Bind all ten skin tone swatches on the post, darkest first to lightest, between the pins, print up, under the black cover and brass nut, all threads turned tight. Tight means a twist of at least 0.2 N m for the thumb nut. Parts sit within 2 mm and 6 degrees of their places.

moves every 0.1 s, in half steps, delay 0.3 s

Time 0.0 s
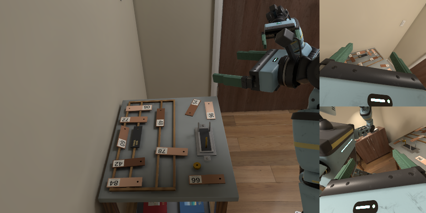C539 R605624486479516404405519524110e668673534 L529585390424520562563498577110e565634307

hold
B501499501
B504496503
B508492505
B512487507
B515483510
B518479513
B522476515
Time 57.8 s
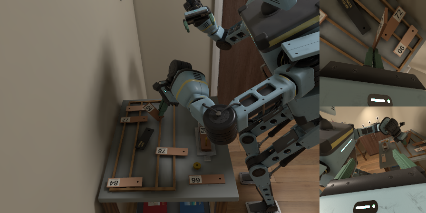C539 R534624547510516402402519493110e579672612 L481680461456589490467494594004e529638394

L542506517498532494500
L542508517498526494500
L532518511498520496500
L524526507498514494500e502502496
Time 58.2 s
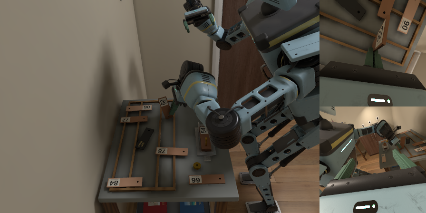C539 R533624546510516402402519493110e579673611 L492682464458591498492499600003e531639391

L518528504
hold
L508524504
hold
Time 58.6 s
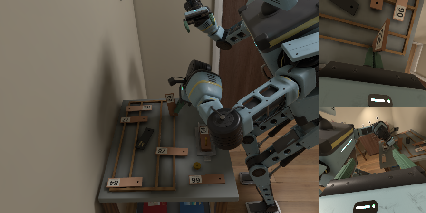C539 R534624546510516402402519493110e579673611 L497682466455589501504501600004e531639389

hold
L504510504
L502494502
L502476500498506492500
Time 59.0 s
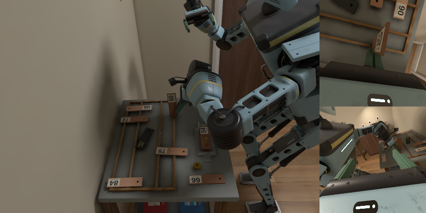C539 R534624546510516402402519493110e579673612 L498682466456590501504501600003e531639390

L502458498492514492500
L506466498484522492500
L508486498480526492500
L508500500478528492500
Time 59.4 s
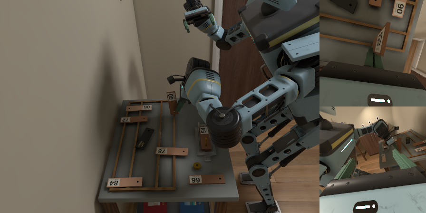C539 R533624546510516402402519493110e579673612 L499679466461592501509502600003e531637390

L508502498478528492500
L510504498478528494500
L508502498478528496500
L508502500478528498500
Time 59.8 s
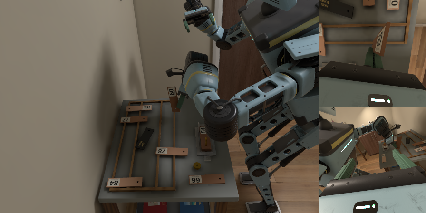C539 R534624546510516402402519493110e579673612 L500676466466594494528516595003e528632392

L506502500478530500500e488470520
L506502498478530502500e488456518
L506500498478530502500
L506502498478530502500
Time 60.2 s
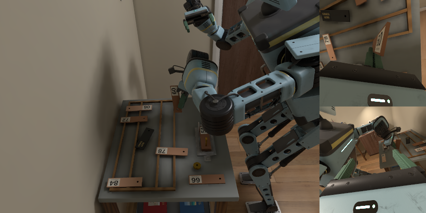C539 R534624546510516402402519493110e579673612 L502677465466593486548530582003e526630396

L506502500478528504500
L504500502480528506500e492474518
L504500500480530508500e492456520
L504500500480530508500
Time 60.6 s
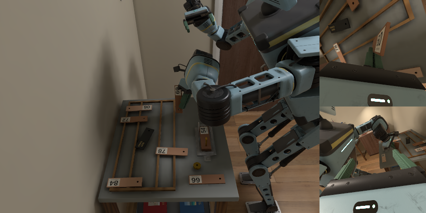C539 R534624546510516402402519493110e579673612 L503677465460589479564544564003e524624399

L504500500482530508500
L502498502482530510500
L504500502482530512500
L504500504484530512500
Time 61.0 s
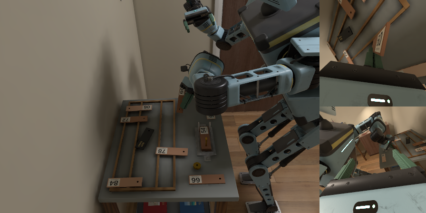C539 R534624546510516402402519493110e579673612 L504677465449583476572556541003e522617403

L502500504486532512500
L502500504486530514500
L502498504486530514500e500486510
L504506504488528514500
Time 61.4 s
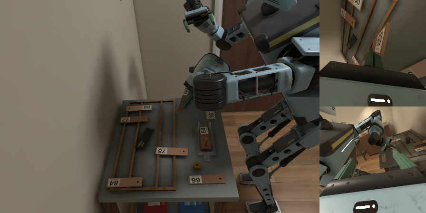C539 R534624546510516402402519493110e579673612 L505677466437575480573566516003e522615405

L504516504492522512500
L502526502496514506500
L500526500498508502500
L500518500
